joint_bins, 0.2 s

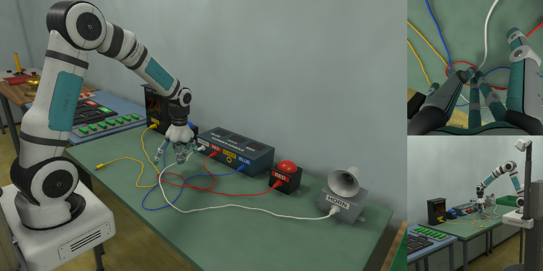R joints -7 17 114 0 49 107, 526 57 69, 0 0 -100, -18 -98 0, 1, tips 0 -10 150, 89 -29 145, 5 5 150, -6 5 151, -89 -29 145. Torso joints 562. Base. Camera -67 -647 582, 65 64 -41, 70 -71 2

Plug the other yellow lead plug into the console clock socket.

132 132 130 128 122 124 0 128 128 128 128 128 128 128 128 128 128 128 128 128 128 128 128 128 128 128
